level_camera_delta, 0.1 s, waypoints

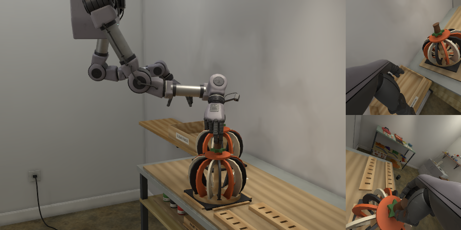R 175 447 1607, 0 100 -1, -16 -1 -99, 32, tips 16 25 124, 23 70 126, 5 72 126, -12 42 56, -28 40 51. L 33 438 2269, 0 100 0, -100 0 -3, 96, tips 15 12 123, 26 -105 124, 5 -106 125, -16 -106 122, -40 -102 103. Base. Camera 697, 0 21 98, 100 0 0

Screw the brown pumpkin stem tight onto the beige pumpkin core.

R499502500499419501503t499499500i501502499m500499500r500498509l500498506 L500500500 B500500500
